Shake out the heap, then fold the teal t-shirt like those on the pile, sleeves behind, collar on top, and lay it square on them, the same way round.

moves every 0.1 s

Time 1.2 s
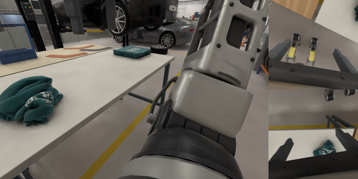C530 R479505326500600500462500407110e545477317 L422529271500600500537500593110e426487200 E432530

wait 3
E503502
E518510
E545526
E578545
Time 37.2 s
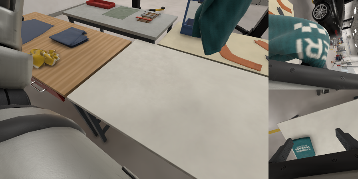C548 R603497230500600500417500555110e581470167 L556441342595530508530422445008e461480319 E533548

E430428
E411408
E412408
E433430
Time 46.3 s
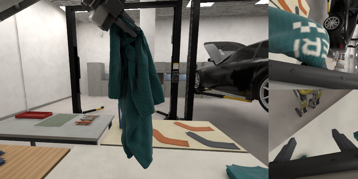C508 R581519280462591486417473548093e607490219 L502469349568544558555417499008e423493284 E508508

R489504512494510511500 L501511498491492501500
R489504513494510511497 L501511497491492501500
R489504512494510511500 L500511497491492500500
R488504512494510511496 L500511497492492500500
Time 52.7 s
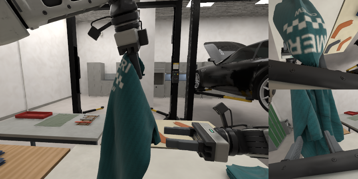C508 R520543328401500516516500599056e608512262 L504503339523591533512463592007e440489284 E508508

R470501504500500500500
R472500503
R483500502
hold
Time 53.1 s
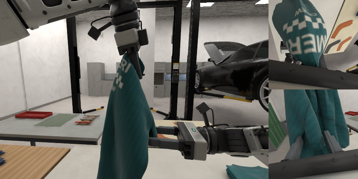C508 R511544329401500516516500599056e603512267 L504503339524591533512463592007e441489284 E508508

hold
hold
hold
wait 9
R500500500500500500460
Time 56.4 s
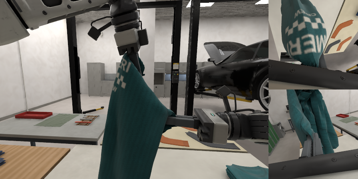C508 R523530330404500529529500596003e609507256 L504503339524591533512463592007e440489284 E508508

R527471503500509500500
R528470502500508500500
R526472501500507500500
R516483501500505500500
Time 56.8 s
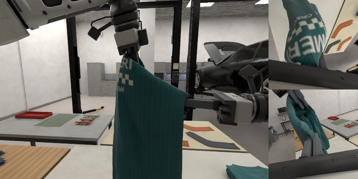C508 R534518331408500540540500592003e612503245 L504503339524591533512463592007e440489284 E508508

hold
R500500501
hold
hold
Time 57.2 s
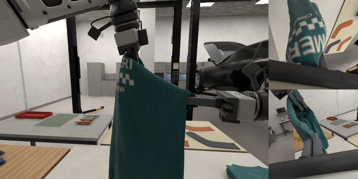C508 R535518331409500540540500591003e613503244 L504503339524591533512463592007e440489284 E508508

hold
hold
hold
hold
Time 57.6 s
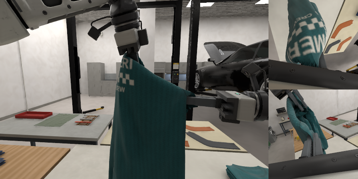C508 R535518331409500540540500591003e613503244 L504503339524591533512463592007e440489284 E508508

hold
hold
hold
hold
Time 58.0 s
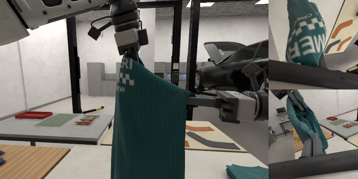C508 R535518331409500540540500591003e613503244 L504503339524591533512463592007e440489284 E508508

hold
hold
hold
hold
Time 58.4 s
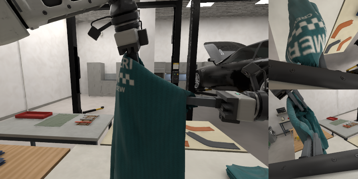C508 R535518331409500540540500591003e613503244 L504503339524591533512463592007e440489284 E508508

hold
hold
hold
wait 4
R500499500 L500499500500500500522
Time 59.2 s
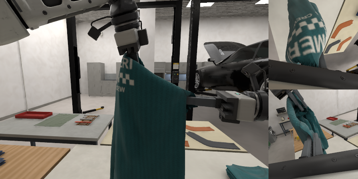C508 R535518331409500540540500591003e613503244 L504503339524591533512463592007e440489284 E508508

L500499500500500500540
R500498500 L499499500500500500540
R500497500 L499499500500500500524
R500494501500502501500 L497497500500500498500
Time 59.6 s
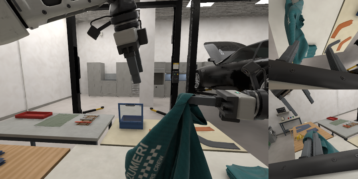C508 R535517331409501541541500591003e612502244 L504502339524591533512463592070e440489284 E508508

R500492501500503501500 L494494499501501495500
R499488501500503500500 L485489498502502493500
R499483502500504500500 L477485498502503491500e470501494
R499477503500505500500 L471483498502503490500e466502492
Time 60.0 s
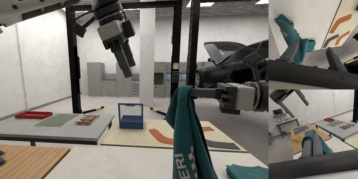C508 R535511332411500546546500589003e612501242 L496497338535587535511459591070e431489283 E508508

R500474503500505500500 L467484497502503491500
R500472503501504501500 L467486497503503491500
R499471504501504501500 L469491497503503490497
R499471504500505500500 L472499498502503489500
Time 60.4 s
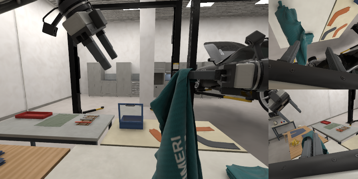C508 R534499334414500551551500586003e609496239 L483492337549579537508454588067e416493280 E508508

R499472504500505500500e493490494 L474507497502504488500
R500476504500505501500e497496497 L474516497503504487500
R500479504500504501500e498498499 L473524497503504487497
R499481503501504501500 L474530497503504487500
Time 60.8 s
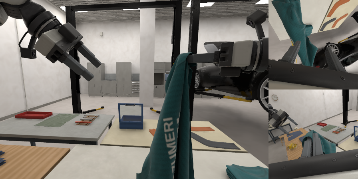C508 R534489335417499556556500583003e606493237 L471500336565566537504449586064e397506276 E508508

R498481503501503502500 L475533496503504487500
R498482503501503502500e496496500 L478537496503504487500
R497482503501503501500e497498501 L481538497503504487496
R497482503501503501500e496497500 L487538498503504487500
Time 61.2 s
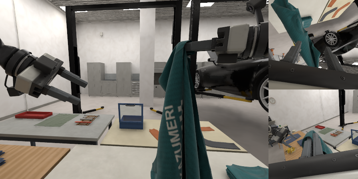C508 R533481337420497560560500580003e605491237 L462516334579550536498444583060e382525268 E508508

R497484503500503502500e494495500 L492536498502504487500
R496483502500504502500e496496500 L497535498497503487500
R496484502501504502500e497498502 L500534498492501487500
R496485503501503502500e495496502 L502535498489500487500
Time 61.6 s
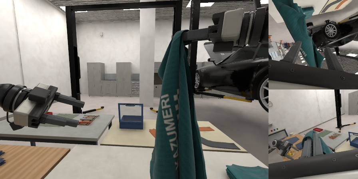C508 R531474338423494564564501577003e603489237 L461531334589535531490450586060e376537261 E508508

R495485503501503502500e493495502 L503536497488500487500
R494485503501503501500e494496502 L503537497488501488500
R494487502500503501500e496497503 L503535497489500488500
R497491502 L504525497492500491500
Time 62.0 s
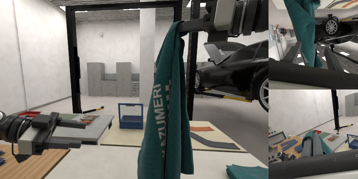C508 R529469339426493567567502574003e600487238 L462547332594523526482468593060e375542257 E508508

R498495501500501501500 L503515498495500495500
R499496500501501501500 L502510499497500497500
R499497501 L502509499498500497500
R499497501500501501500 L502509499497501497500
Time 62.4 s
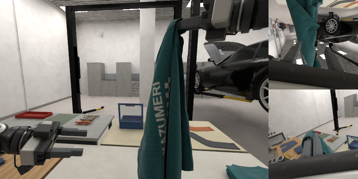C508 R528467339426492567567502574003e600487239 L463551332595519525481473594060e374543256 E508508

R498497501 L503509499497501497500
R498496500 L503509499497500497500
R498496500500501500500 L502509498497500497500
R499497500 L502509498497500497500
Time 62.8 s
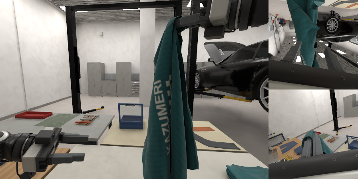C508 R527466339427492568568502573003e598486238 L464555331596515523480479596060e374546257 E508508

R498497501500501501500 L503512499497500497500e501514500
R498496501500501501500 L504513499497500497500e502516500
R498496501 L503512499496500496500e502517500
R498496500501501500500 L503512499496500496500e502516500
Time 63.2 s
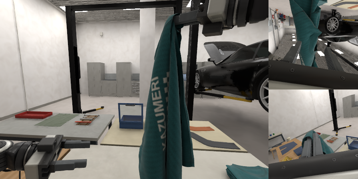C508 R527464340428491569569503572003e597485238 L466560331597511523479485597060e375552257 E508508

R498497501501502501500 L504513499497500496500e502514500
R498497501 L505514499497500495500e502514500
R496495502500502501500e499501504 L509523498493500492500e505525501
R494492502500503501500e500503507 L514533497490500490500e510539501
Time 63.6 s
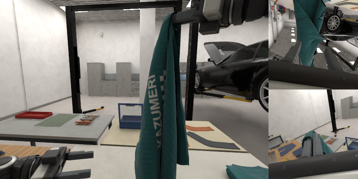C508 R525462340430490571571503571003e597485239 L469569330598504522478495598060e376560257 E508508

R495493502 L511526498493500493500e509531500
hold
hold
L500500500500500500500
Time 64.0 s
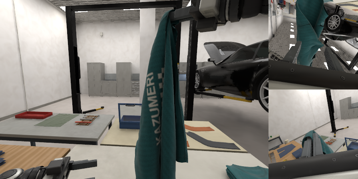C508 R524461341431490571572503570003e596485240 L471573330598500522478500598060e379568257 E508508

L500500500
hold
hold
E498503
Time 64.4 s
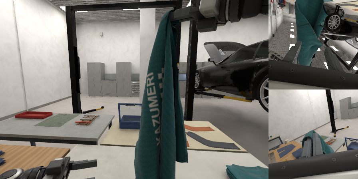C508 R524461341431490571571503570003e596486240 L471573330598500522478500598060e379568257 E508508

E487520
E472546
E460567
E459568
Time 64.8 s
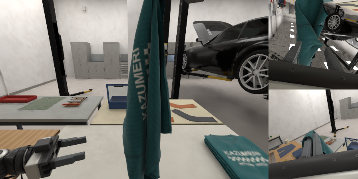C519 R511456343423490563563503578003e594481251 L459568326594500533467500594060e376563243 E501519

E471547
hold
hold
hold
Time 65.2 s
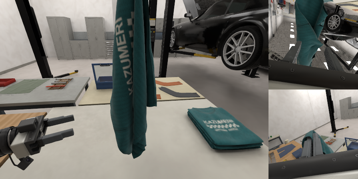C526 R502453344418490557557503582003e592478259 L452565323592500540460500592060e375560234 E497526

hold
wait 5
R501501498500494500500 L506503497500502500500
R503502495500489500500 L512505494500505500500e505513503
R505503495500487500500 L515506493500506500500e508519504
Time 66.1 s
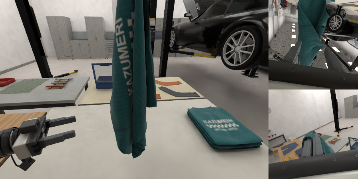C526 R502454343414490550550503587003e593480261 L454566322593500537463500593060e376563235 E497526

R504502494500486501500 L515507493500506500497e509520504
R503502493500486501500 L514507493500506500500e508517504
R504503494501486500500 L514506493500506500500e509517504
R504503494500486500500 L514506493500506500500e510517504
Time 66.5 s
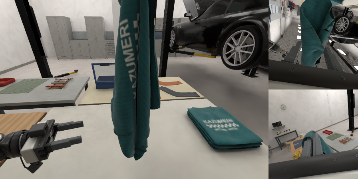C526 R504455340406490531531503595003e595485267 L461569319596500528472500596057e380571237 E497526

R504503493500486500500 L514507493500506500500e510516504
R504503493500486500500 L514507492500506500500e508512505
R504503493500486500500 L514506492500506500500
R504503493500486500500 L514506493500506500500
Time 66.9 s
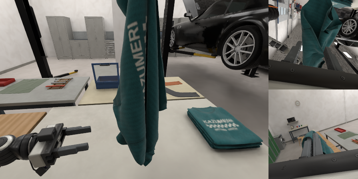C526 R506456337401490511511503599003e594488273 L467572315598500520480500598057e383576239 E497526

R504502493500486500500 L513506493500505500500
R504502494500486500500 L513507493500505500500
R503502493500486500500e491513519 L513506493500506500497
R503502493500487500500e494525526 L513506493499506500500
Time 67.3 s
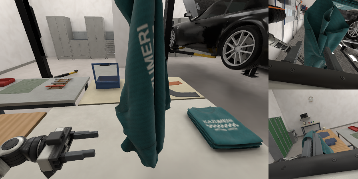C526 R508457334401490491490503599003e591492280 L473575312599500511489500599056e386579242 E497526

R504503496499491501500e497530526 L512505494500505500500
Re499521516 L509504495500504500500
R502499499
hold
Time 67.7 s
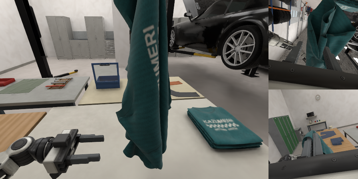C526 R509458333402489483483504598003e590501286 L476576310600500506494500600054e387580243 E497526

hold
R500500500500499500500
hold
R499499500
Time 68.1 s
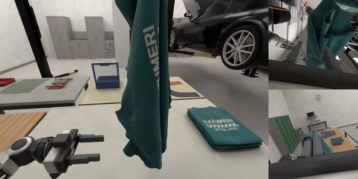C526 R509458333402490482482503598003e590501286 L476576310600500506494500600054e387580243 E497526

hold
hold
hold
hold
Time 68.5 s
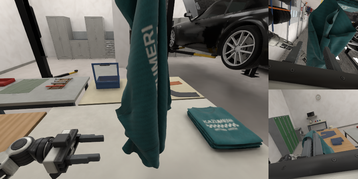C526 R509458333402490482482503598003e589500287 L476576310600500506494500600054e387580243 E497526

hold
hold
hold
hold
hold
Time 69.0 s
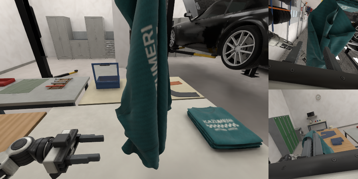C526 R509458333402490482482503598003e589500287 L476576310600500506494500600054e387580243 E497526

hold
hold
hold
hold
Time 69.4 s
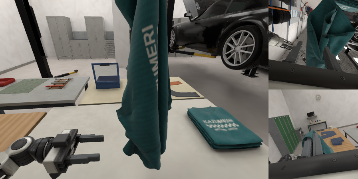C526 R509458333402490482482503598003e589500287 L476576310600500506494500600054e387580243 E497526

hold
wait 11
L517499501500503500495
L533499502500507500489
L538499501500509500500
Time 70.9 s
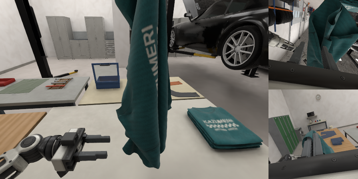C526 R509458333402490482482503598003e589500287 L483576311600500501499500600043e391583249 E497526

L536499500500509500497
L533499499500507500500
L532499499500505500500
L530500500
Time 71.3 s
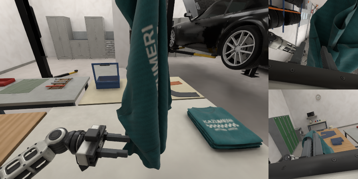C526 R509458333402490482482503598003e589500287 L498576311599499490510500599040e401586259 E497526

L529500500
L527500499
L524500497
L514500498
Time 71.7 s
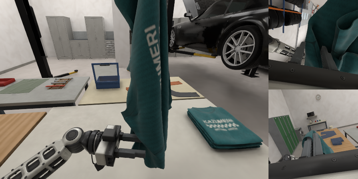C526 R509458333402490482482503598003e589500287 L510576310599500489511500599040e407588263 E497526

hold
hold
hold
hold
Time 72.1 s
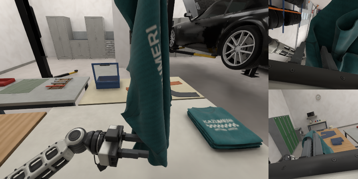C526 R509458333402490482482503598003e589500287 L511576310599500489511500599040e408588264 E497526

hold
hold
hold
hold
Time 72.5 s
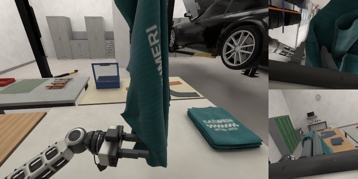C526 R509458333402490482482503598003e589500287 L511576310599500489511500599040e408588264 E497526

hold
hold
hold
hold
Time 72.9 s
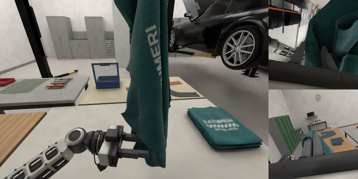C526 R509458333402490482482503598003e589500287 L511576310599500489511500599040e408588264 E497526

hold
hold
hold
hold
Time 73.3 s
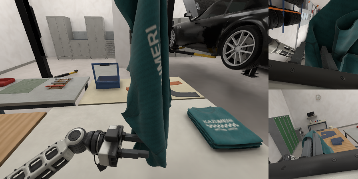C526 R509458333402490482482503598003e589500287 L511576310599500489511500599040e408588264 E497526

hold
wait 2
L505498500501500500503
L510496500501500500505
L512495500
